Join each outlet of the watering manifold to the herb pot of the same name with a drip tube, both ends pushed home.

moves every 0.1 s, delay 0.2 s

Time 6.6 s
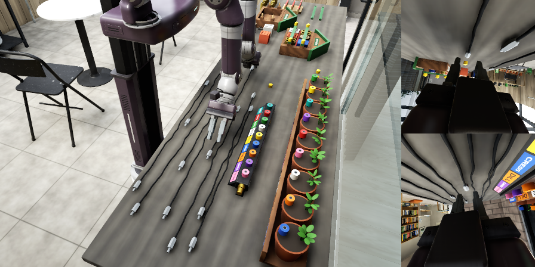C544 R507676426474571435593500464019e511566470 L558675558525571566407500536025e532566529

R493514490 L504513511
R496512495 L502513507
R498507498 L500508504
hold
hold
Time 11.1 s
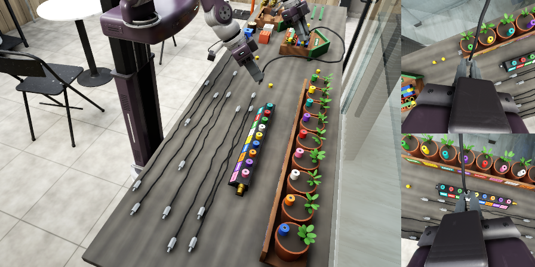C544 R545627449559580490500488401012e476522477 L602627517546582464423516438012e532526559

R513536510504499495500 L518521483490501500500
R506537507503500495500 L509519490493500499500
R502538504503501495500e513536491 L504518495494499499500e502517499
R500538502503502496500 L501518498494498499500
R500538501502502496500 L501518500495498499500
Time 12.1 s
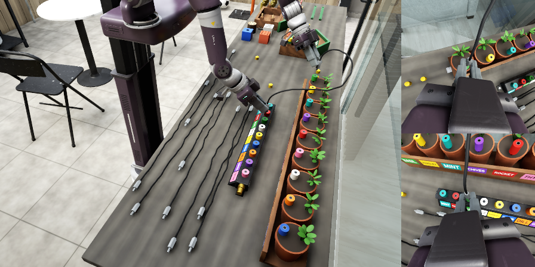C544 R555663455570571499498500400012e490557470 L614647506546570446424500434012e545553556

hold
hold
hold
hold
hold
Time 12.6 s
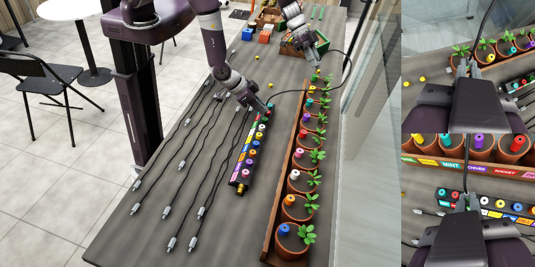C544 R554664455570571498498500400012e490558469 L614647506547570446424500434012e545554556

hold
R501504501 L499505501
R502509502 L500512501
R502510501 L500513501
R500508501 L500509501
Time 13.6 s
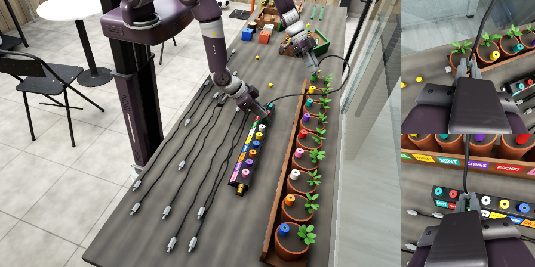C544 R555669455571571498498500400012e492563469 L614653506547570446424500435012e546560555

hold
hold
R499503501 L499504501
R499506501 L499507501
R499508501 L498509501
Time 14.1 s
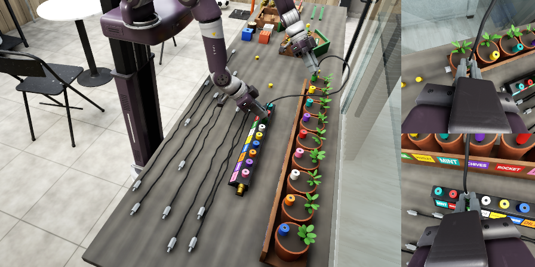C544 R555669455571571498498500400012e492564469 L614654506546570446424499435012e546560555

R499509501 L498511501
R499509501 L498513501
R499512501 L498515501
R499514501 L498517501
R499515501 L498519501
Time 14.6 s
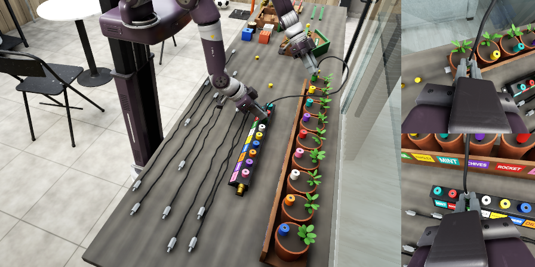C544 R555670455572569498498499400012e492566468 L614655506548568444424500435012e546563556

R499516501 L498521501
R499517501 L498521501
R499513501 L498517501
R499511501 L498515501
R499508501 L498510501
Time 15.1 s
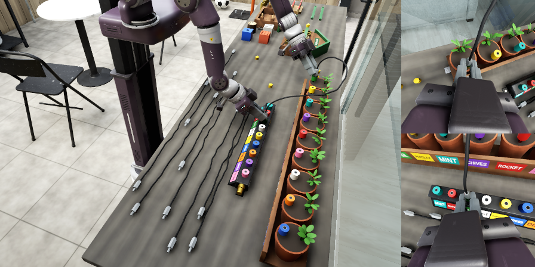C544 R555672455573568498498499400012e492568468 L614656506548567444424500435012e546565556

R499504501 L499505501
R499500501 L499501501
R499497501 L499497500
hold
R499497501
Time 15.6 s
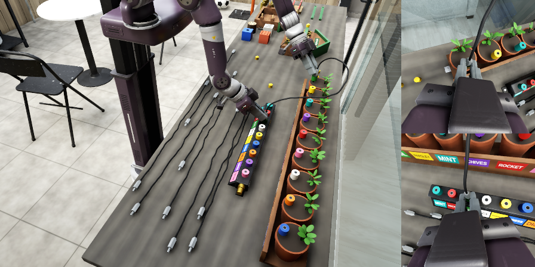C544 R555672455571571499498500400012e492566468 L614656506546570445424499435012e546563555

hold
hold
hold
R499498501500500500500
hold
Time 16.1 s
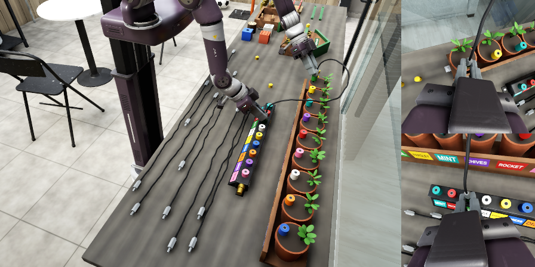C544 R555672455570571498498500400012e492565468 L614656506546571446425499434012e546562555

hold
hold
R499499501500500500512 L499497501499500499512
hold
hold
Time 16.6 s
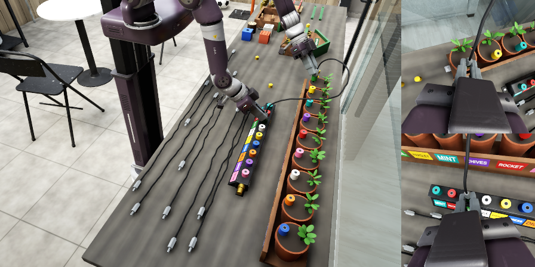C544 R555672455570572498498500400012e492565468 L614656506546571446425499434012e546562555

hold
hold
hold
R498498501 L498500501
R492489501 L494491506501501501500
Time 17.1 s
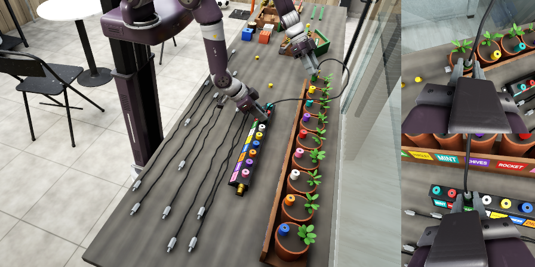C544 R555671455570572498498500400024e493565468 L614655506547570446425500434024e546561555

R484478501499499501500 L489479512502501501500
R478469502497497503500 L483467520504502501500
R476465502496496505500 L478459525506503501500
R478467502496495507500 L476455527508504501500
R482471502495494508500 L476456527510505502500
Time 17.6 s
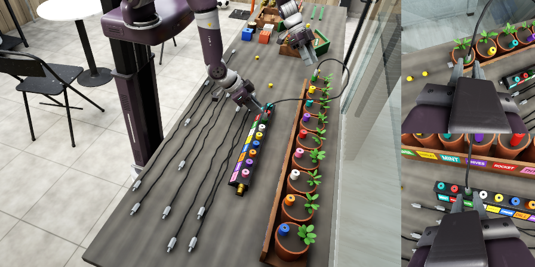C544 R548662455568573498500497400024e489556469 L609645512545573448423501436024e544552558

R481476504496492510500 L472463528511507502500
R477480508497491513500 L466470530512510501500
R471485512498490515500 L460482530512512500500
R466489516499488515500 L456494530511512500500
R465494517499487516500 L455504530512512500500
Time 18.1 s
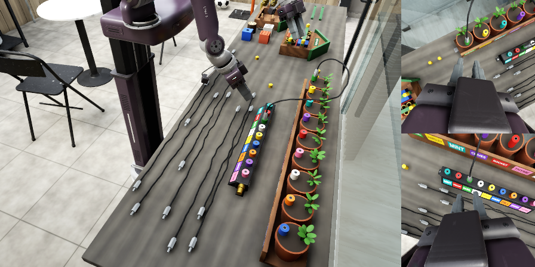C544 R537649457554584501514491401024e483537472 L594625526538582457416511448024e534525565

R466498516498487516500 L457509531513512501500
R468501514497488516500 L461512532514512501500
R470503513495488515511 L463514533516511501511
R471505512493488515500 L465516534517511502500
R472506511492489515500 L467517535517510502500
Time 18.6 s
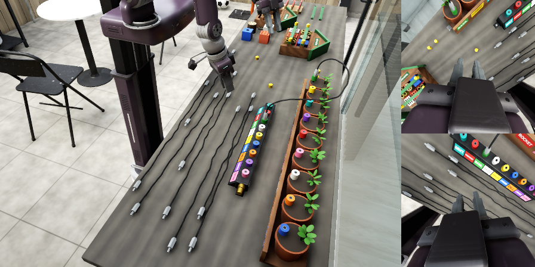C544 R520647465528596506538495408025e485525472 L573628541530590469407520470025e524516570

R474508509491489514500 L470519535518509502500
R476509508490489513500 L473521535518508502500
R477510506489489513500 L475522535519507502500
R479510505489489512500 L477522535519507501500
R480511505489489511500 L479522535520507501500
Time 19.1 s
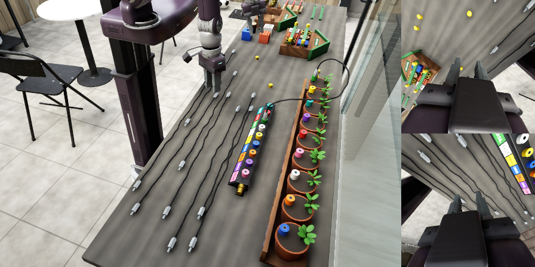C544 R507650469504600493558492419035e491524477 L558638558523597493403522493035e521516570

R482512504488489511500 L480522535520506502500e511518489
R483513503487489511500 L481522534520505502500e516521486
R484513503487490510500 L483522534519505501500
R484512503488490510500 L484522534520506501500
R483511503488489511500 L483521534520506501500
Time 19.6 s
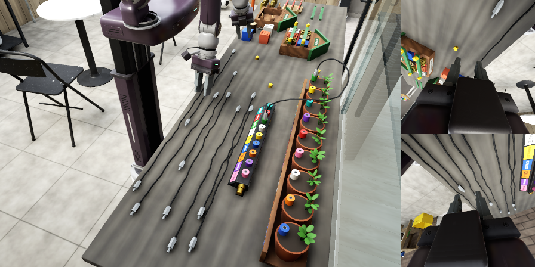C544 R497657470487594470575489435035e498532487 L548650576521595524402518511035e524525566

R483512503488489511500 L483522533520506501500
R485513503488490510500 L484522532519506501500
R487518503489490511500 L486524527518506502500
R490522502490490511500 L489527521517507502500
R493524500492492510500 L494527513515506501500
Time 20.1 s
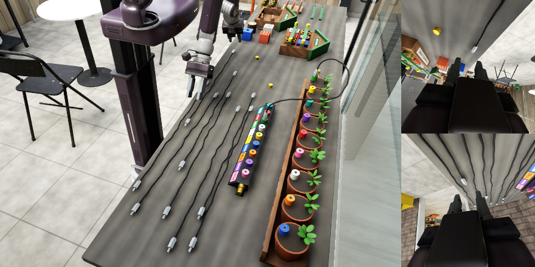C544 R489664471478581446588492452035e506546502 L540661592522582552404509527035e531543559

R496523499494494508500 L497525507511505501500
R497516499497497504500 L498516503506503501500
R498506500499499501500 L498505501502502500500
hold
L498499500
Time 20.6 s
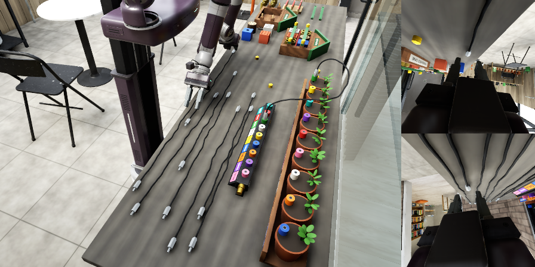C544 R487675471474571434593500463035e511564511 L538673597525571566406499535035e533564552

hold
hold
hold
L499500499
L498499499
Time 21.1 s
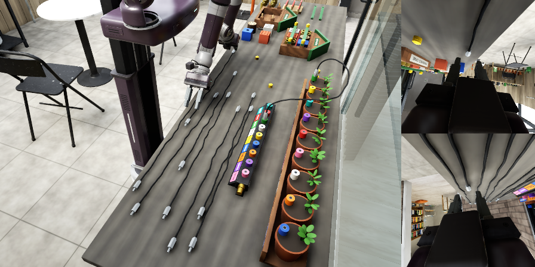C544 R487674471474571434593500463035e511565511 L538673597525571566407500536035e533564552

hold
hold
hold
R496504490500500500488 L503505509500500500489
R492509480 L507511518
R492512478 L508515520
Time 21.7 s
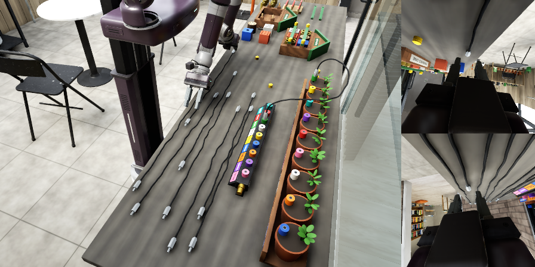C544 R487674471474571435593500463035e511565512 L538673597525571566407500536035e533564551

R493514482 L507515517
R494514488 L504515511500501499500
R496513493 L501513507
R497508496 L500508503
hold
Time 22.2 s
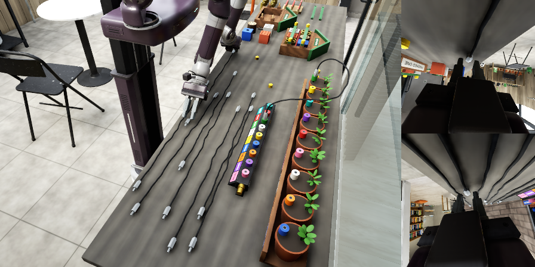C544 R484681462474571435593500463023e511572501 L541681606525571566407500536024e538572562

R499500500
R499499501500500500476 L499499500500500500475
hold
hold
hold
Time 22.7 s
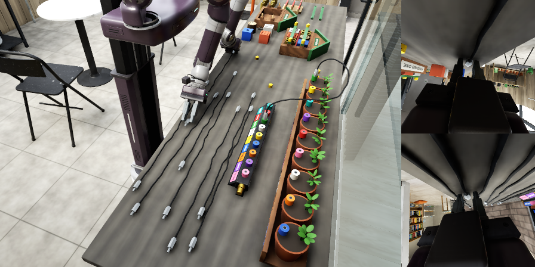C544 R483683461474571435593500463013e511574500 L542683606526571566407500536016e538574563

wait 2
R499500500
R499498500 L499497499
R501487502502501497500 L498486497497498498500
R503473504504502495500 L498473493494495497500
R506462504508504491500 L500462488491492495500
R509458501510505489500 L504457483489490493500
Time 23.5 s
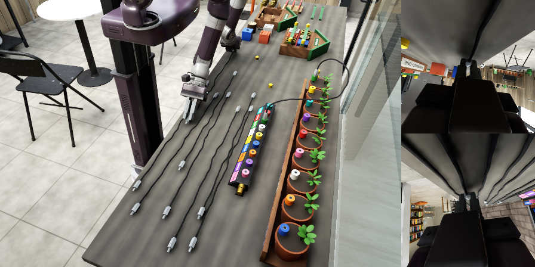C544 R484680462475573436593499462012e510571500 L541679605526573564406503535012e538571563

R513460496512505487500 L509459479487490492500
R515465492512505486500 L513463477488490491500
R516467490512505486500 L516466476488490491500
R517467490512504487500 L517466476488490491500
R517467491513504487500 L516466476488490491500
